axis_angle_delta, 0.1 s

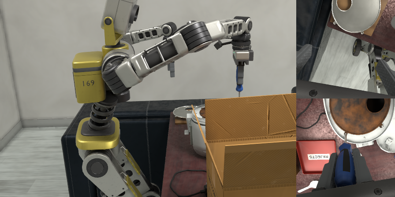R 501 -91 323, -3 0 -100, 15 99 -1, 24. L 287 391 241, 0 0 -100, 0 -100 0, 110. Base. Camera 97 -1621 817, 3 94 -33, 100 -6 -7

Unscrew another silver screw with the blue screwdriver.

right position: 0.0 0.1 0.0; rotation: -0.04 -0.01 -1.00 28.6; gripper: 0.0
left position: 0.0 0.0 0.0
